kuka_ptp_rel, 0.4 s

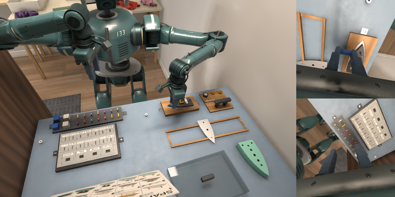R joints 120 22 -83 99 -59 102 7, 360 -41 317, 0 1 -100, 97 -25 0, 44. L joints 95 69 -91 122 93 -92 -31, 377 284 115, 1 0 -100, -99 -11 -1, 25. Torso joints 374. Base. Camera 896 115 743, -66 6 -74, 10 100 0

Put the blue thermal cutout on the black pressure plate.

R: PTP_REL {A1 -0.04, A2 0.01, A3 -0.02, A4 -0.05, A5 -0.03, A6 0.00, A7 -0.06}
L: PTP_REL {A1 -4.44, A2 14.75, A3 -1.39, A4 10.15, A5 -4.55, A6 3.63, A7 -4.64}
L: GRIP(18.2)
